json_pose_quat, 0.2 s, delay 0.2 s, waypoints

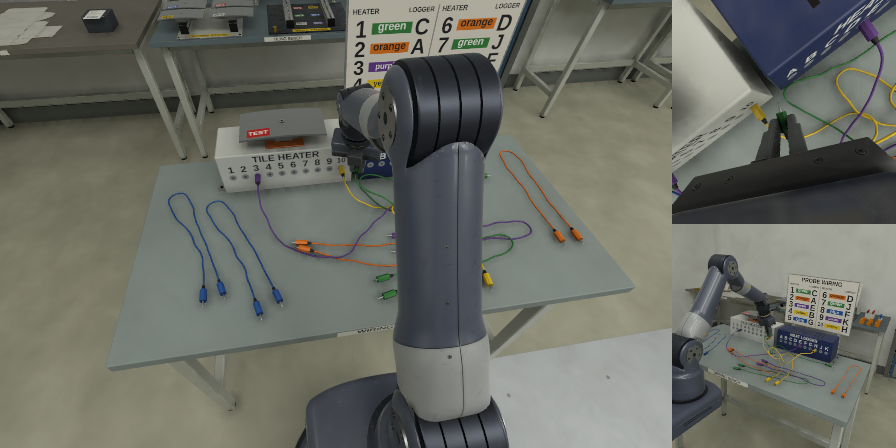R 644 4 100, 31 -11 -95, -34 -94 0, 13. Base. Head -9 50. Camera 17 161 648, 63 -11 -77, -15 -99 1
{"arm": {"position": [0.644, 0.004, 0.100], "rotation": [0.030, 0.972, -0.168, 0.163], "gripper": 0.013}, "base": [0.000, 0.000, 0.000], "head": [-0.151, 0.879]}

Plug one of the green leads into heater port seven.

{"arm": {"position": [0.651, 0.114, 0.090], "rotation": [0.000, 0.986, -0.020, 0.166], "gripper": 0.000}, "base": [0.000, 0.000, -0.001]}
